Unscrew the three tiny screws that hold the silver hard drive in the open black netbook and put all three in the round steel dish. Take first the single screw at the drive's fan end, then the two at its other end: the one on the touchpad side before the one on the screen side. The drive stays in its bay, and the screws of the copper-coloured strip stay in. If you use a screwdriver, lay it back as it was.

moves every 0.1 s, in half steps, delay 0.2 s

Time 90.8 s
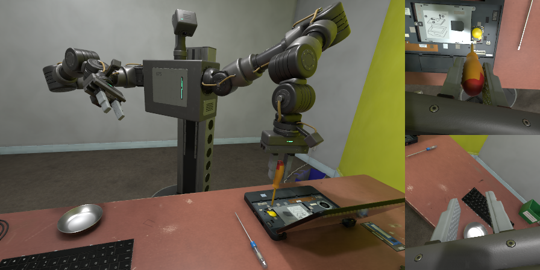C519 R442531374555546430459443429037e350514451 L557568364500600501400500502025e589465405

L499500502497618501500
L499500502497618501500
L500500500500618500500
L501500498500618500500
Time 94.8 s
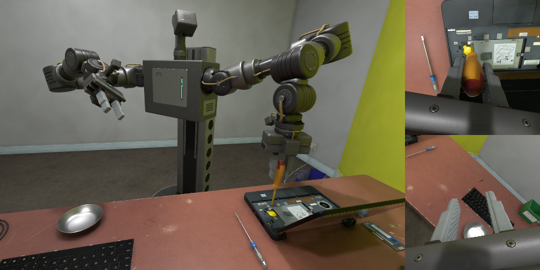C519 R442531374555546430459443429037e350514451 L557568364500600500600500499025e596476406

hold
L500506500
hold
hold
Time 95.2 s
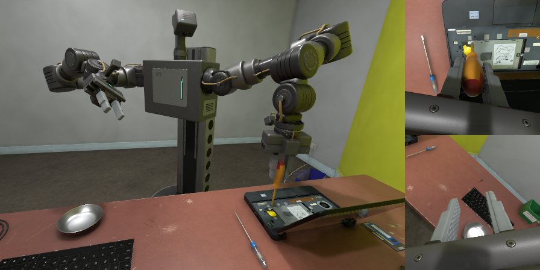C519 R442531374555546430459443429037e350514451 L557568364500600500600500500025e596476406

L500504500
L500500500500506500500
L500500500500544500500
L500500500500588500500
L500500500500612500500
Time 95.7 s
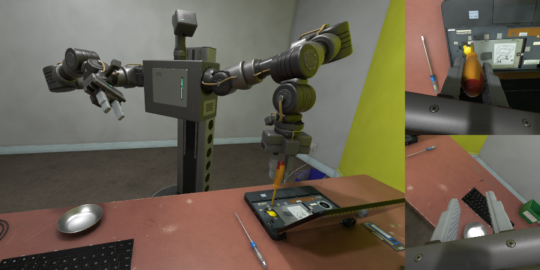C519 R442531374555546430459443429037e350514451 L557568364500600500600500496025e596476406

L498500499500618500500
L498500499500618500500
L499500497500618500500
L501500498500618500500
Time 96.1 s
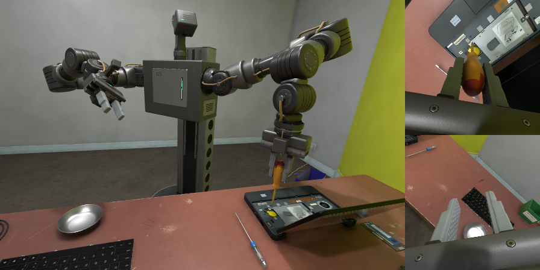C519 R442531374555546430459443429037e350514451 L557568364500600500569500428025e595474406

L500500500500618500500e489480499
L498500499498618499500
L498500499498618499500
L498500499498618499500
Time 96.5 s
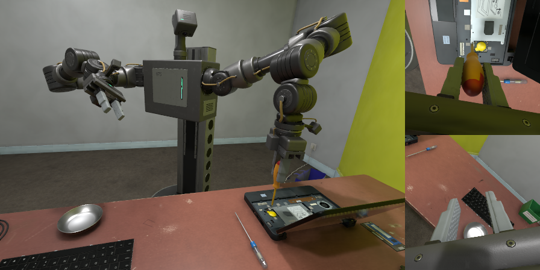C519 R442531374555546430459443429037e350514451 L557568364500600501495501400025e593471405

L500500500499620502500
L500500500499620502500
L498500499497618501500
L498500499497616501500
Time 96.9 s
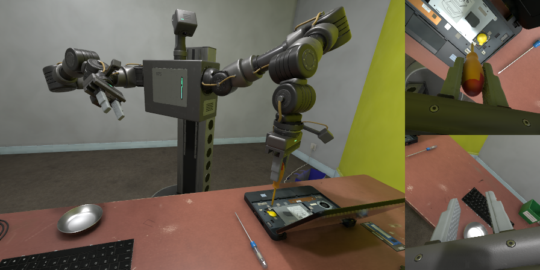C519 R442531374555546430459443429037e350514451 L557568364500600501423501436025e591468405

L498500499497618501500
L498500499499620502500e489482503
L500500500497618501500
L500500500499618502500
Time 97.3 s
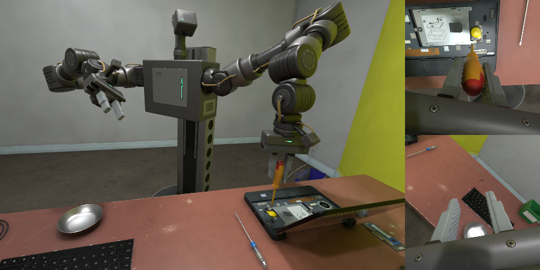C519 R442531374555546430459443429037e350514451 L557568364500600501401500513025e589465405

L500500500499618502500
L500500500500618500500
L500500500497620501500
L500500500497620501500
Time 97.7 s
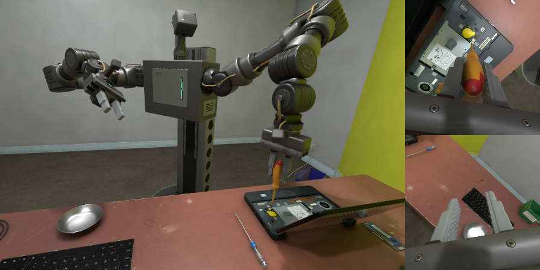C519 R442531374555546430459443429037e350514451 L557568364500600501441499581025e587462405

L500500500500618500500
L501500498500618500500
L501500498500610500500
L500504500497572501500
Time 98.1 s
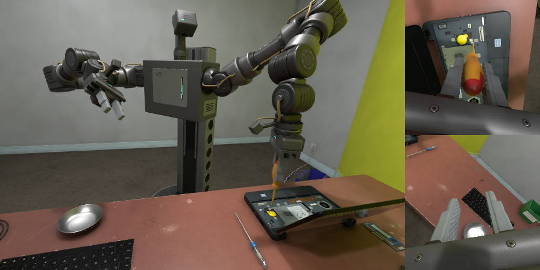C519 R442531374555546430459443429037e350514451 L557568364500600500520499598025e585460405

L500506500497522501500
L500508500499460502500e503502499
L499508497500414500500e506508497
L498506499500386500500e510514499
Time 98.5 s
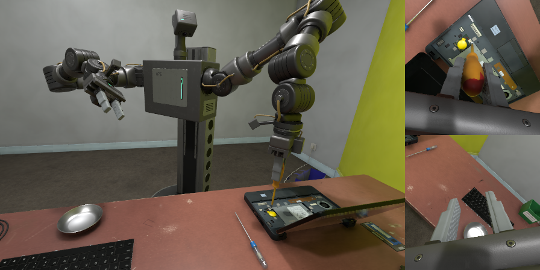C519 R442531374555546430459443429037e350514451 L557568364500600500555500584025e584459405

L498506499500380500500
L500506500499378502500
L500506500499378502500
L498506499499378502500
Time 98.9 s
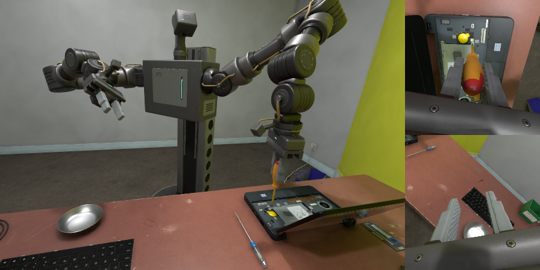C519 R442531374555546430459443429037e350514451 L557568364501600500484500599025e585460405

L498506499500380500500
L498506499502380501500
L500506500501380503500
L500506500499380502500
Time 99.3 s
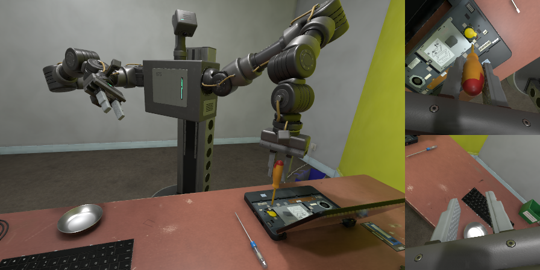C519 R442531374555546430459443429037e350514451 L557568364501600500416501555025e587463405

L498506499499378502500
L498506499499380502500e510516499
L498506499501380503500
L500506500501378503500
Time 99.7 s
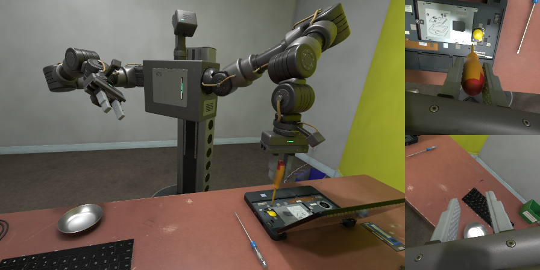C519 R442531374555546430459443429037e350514451 L557568364501600500403501476025e590466405

L500506500499378502500
L500506500499378502500
L498506499499380502500
L498506499499380502500
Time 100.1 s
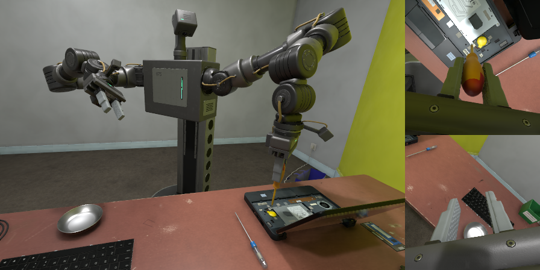C519 R442531374555546430459443429037e350514451 L557568364501600500451500413025e591469405

L500506500499378502500
L500506500499378502500
L500506500499380502500e511514504
L500506500499380502500
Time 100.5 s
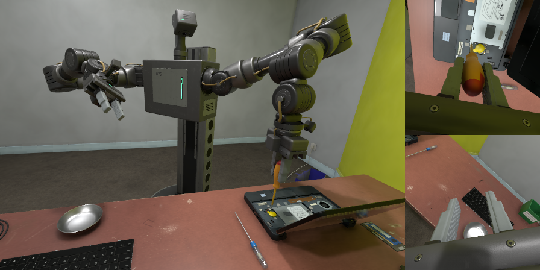C519 R442531374555546430459443429037e350514451 L557568364501600500531500405025e593472405

L500506500499378502500
L499506502499380502500
L499506502499388502500
L499506502502426501500
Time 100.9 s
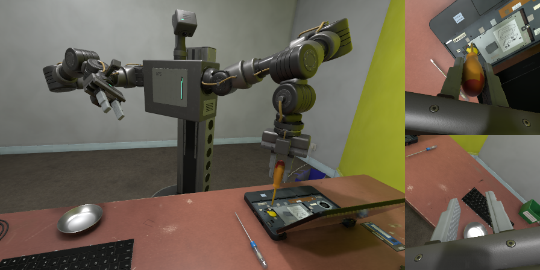C519 R442531374555546430459443429037e350514451 L557568364500600500591500458025e595474405

L500506500502466501500
hold
hold
hold
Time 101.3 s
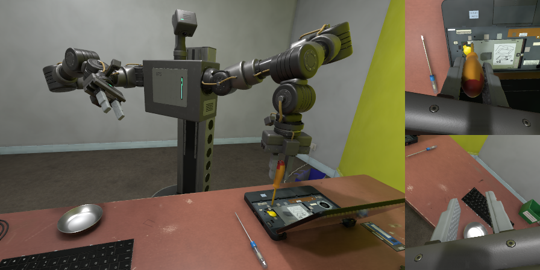C519 R442531374555546430459443429037e350514451 L557568364500600500600500500025e596476405

hold
hold
hold
hold
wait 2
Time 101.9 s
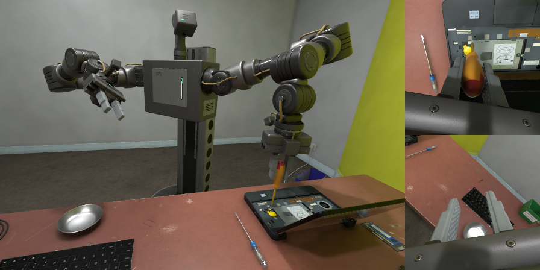C519 R442531374555546430459443429037e350514451 L557568364500600500600500500025e596477405

hold
hold
hold
hold
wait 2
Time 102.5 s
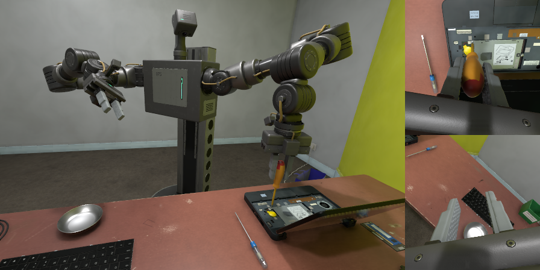C519 R442531374555546430459443429037e350514451 L557568364500600500600500500025e596477405

L499502502
L500500500500508500500
L500500500500546500500
L500500500500588500500
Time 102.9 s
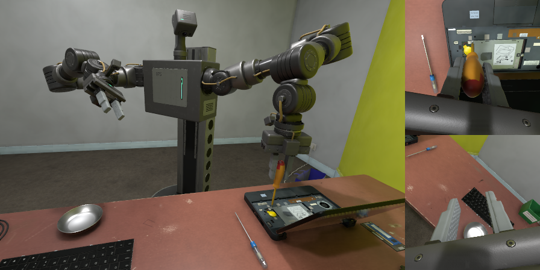C519 R442531374555546430459443429037e350514451 L557568364500600500600500500025e596477406

L500500500500612500500
L500500500500616500500
L501500498500618500500
L501500498500620500500e488478498
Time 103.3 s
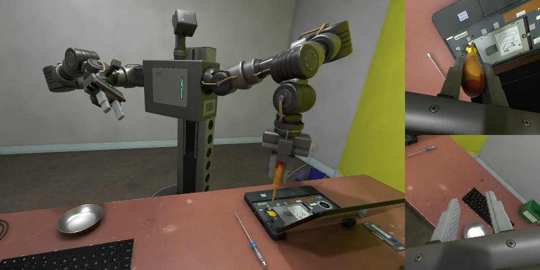C519 R442531374555546430459443429037e350514451 L557568364500600500588500453025e596475406

L498500499498620499500
L498500499498618499500
L498500499498618499500
L499500497498618499500
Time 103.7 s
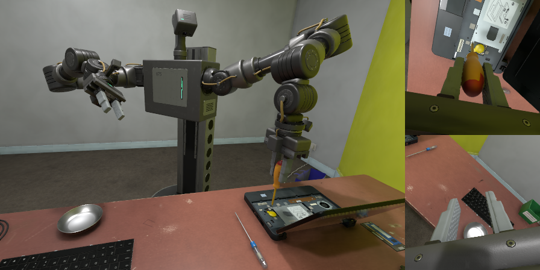C519 R442531374555546430459443429037e350514451 L557568364499600501525501403025e594472405

L499500497498618499500
L499500497498620499500
L498500499497618501500
L500500500497618501500
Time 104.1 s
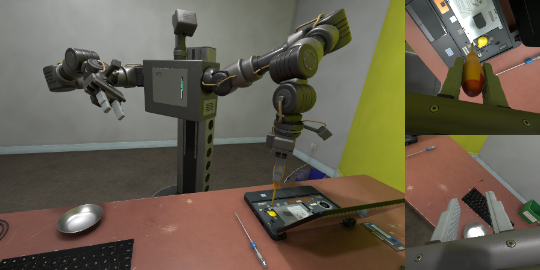C519 R442531374555546430459443429037e350514451 L557568364500600501446501416025e591469405

L500500500497618501500
L500500500497620501500
L498500499499618502500
L498500499499620502500e487482502
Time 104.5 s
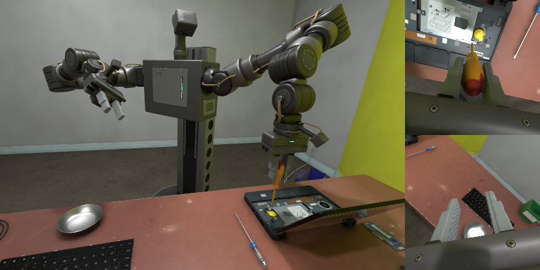C519 R442531374555546430459443429037e350514451 L557568364500600501402500482025e590466405

L500500500499620502500
L499500502497618501500
L499500502498618499500
L500500500500618500500
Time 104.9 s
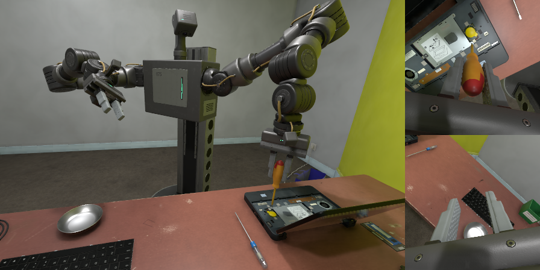C519 R442531374555546430459443429037e350514451 L557568364500600501420500560025e587463405

L502500501500618500500
L503500499500620500500
L503500499500620500500
L501500498500610500500
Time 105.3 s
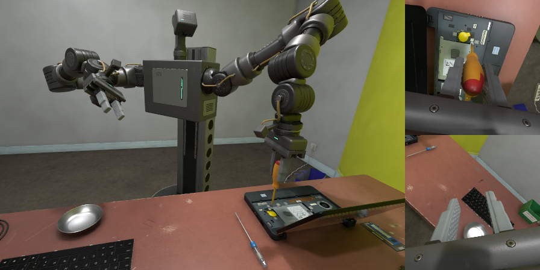C519 R442531374555546430459443429037e350514451 L557568364500600500489500599025e585460405

L501504498498574499500
L500506500498524499500
L500506500497460501500
L500508500499412502500
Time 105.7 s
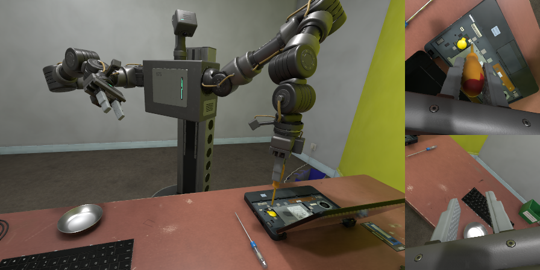C519 R442531374555546430459443429037e350514451 L557568364500600501557499582025e584458405

L498508499500386500500
L498506499500380500500e508512498
L498506499500380500500
L498506499499378502500
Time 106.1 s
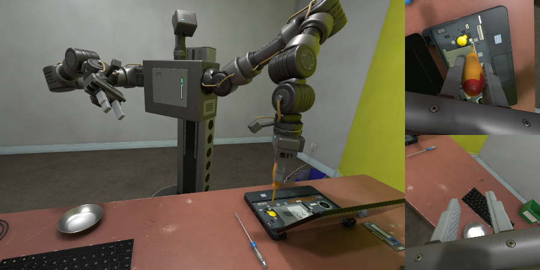C519 R442531374555546430459443429037e350514451 L557568364500600500514500599025e585460405

L498506499499378502500
L500506500499378502500
L498506499499380502500
L498506499499380502500
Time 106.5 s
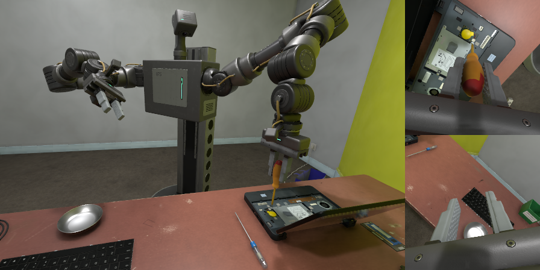C519 R442531374555546430459443429037e350514451 L557568364501600500437501578025e587462405

L499506497501378503500
L499506497501378503500
L500506500499380502500e510516499
L498506499499380502500
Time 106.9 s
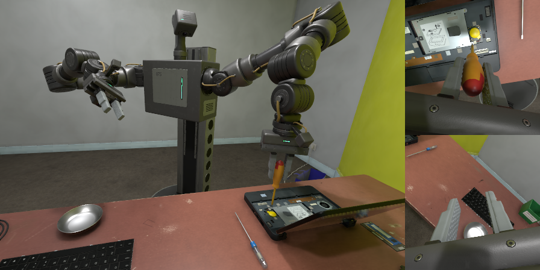C519 R442531374555546430459443429037e350514451 L557568364501600500400501507025e589466405

L500506500499380502500
L500506500501380503500
L500506500501380503500
L498506499499380502500
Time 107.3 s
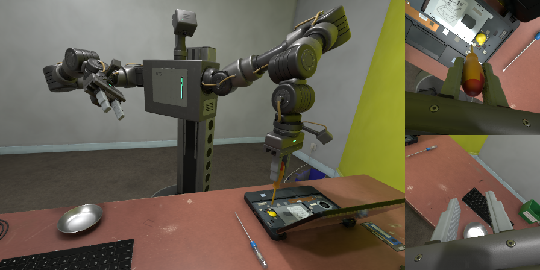C519 R442531374555546430459443429037e350514451 L557568364501600500427501431025e591468405

L498506499499380502500
L500506500499380502500
L500506500499380502500
L500506500499382502500e508516502
